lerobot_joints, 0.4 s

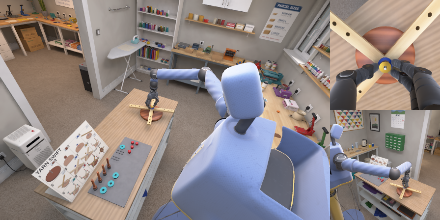R joints 87 51 -100 84 -78 -1 51, 822 -463 111, -1 0 -100, 31 95 0, 31, tips 0 -27 176, 15 26 178, -15 26 178. Torso joints 843. Base. Camera 89 475 1093, 40 -65 -65, -78 -61 13
{"j1.pos": 87.1, "j2.pos": 51.3, "j3.pos": -99.5, "j4.pos": 83.8, "j5.pos": -78.3, "j6.pos": -0.9, "j7.pos": 50.8, "grip.pos": 21, "thumb_x.pos": 0.0, "thumb_y.pos": -27.5, "thumb_z.pos": 176.4, "index_x.pos": 15.2, "index_y.pos": 26.2, "index_z.pos": 178.3, "middle_x.pos": -15.2, "middle_y.pos": 26.4, "middle_z.pos": 177.9, "t1.pos": 843.5, "forward.pos": 0.0, "left.pos": 0.0, "turn_left.pos": 0.0}

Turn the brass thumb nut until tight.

{"j1.pos": 89.6, "j2.pos": 50.9, "j3.pos": -103.9, "j4.pos": 84.2, "j5.pos": -76.1, "j6.pos": 0.8, "j7.pos": 7.1, "grip.pos": 20, "thumb_x.pos": 0.0, "thumb_y.pos": -27.7, "thumb_z.pos": 175.9, "index_x.pos": 15.2, "index_y.pos": 26.0, "index_z.pos": 178.4, "middle_x.pos": -15.2, "middle_y.pos": 26.0, "middle_z.pos": 178.1, "t1.pos": 844.7, "forward.pos": 0.0, "left.pos": 0.0, "turn_left.pos": 0.0}
